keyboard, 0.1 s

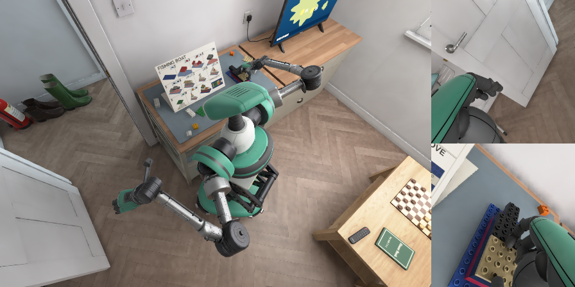R 246 989 1070, -1 100 2, -60 -3 80, 30, tips 15 16 110, 15 78 112, 6 45 63, -10 43 56, -22 42 51. L -281 789 152, 0 100 -1, 100 0 9, 96, tips 15 12 123, 21 -106 124, 4 -106 125, -13 -107 122, -28 -104 102. Base. Camera 1054, 4 88 46, 100 -4 0

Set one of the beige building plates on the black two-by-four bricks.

R> d1 s1 x16 thumb 0 -2 1 index 0 2 1
